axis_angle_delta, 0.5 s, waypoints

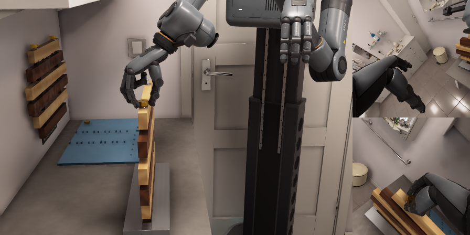R 700 -74 352, 0 0 -100, 71 -70 0, 22, tips 17 27 124, 25 66 124, 6 67 124, -13 40 59. L 509 217 464, 0 0 -100, -94 -33 0, 96, tips 17 13 122, 29 -106 123, 6 -107 125, -18 -107 121. Camera 1424 490 627, -79 -51 -33, -54 84 -2

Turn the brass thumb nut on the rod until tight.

right position: -0.1 -0.2 0.1; rotation: 0.01 0.00 1.00 60.3; gripper: 3.0; thumb: 0.0 -0.4 -0.1; index: 0.0 0.4 0.0; middle: 0.0 0.3 0.0; ring: 0.0 0.0 0.6
left position: 0.0 -0.1 0.0; rotation: 0.75 -0.41 0.51 0.1
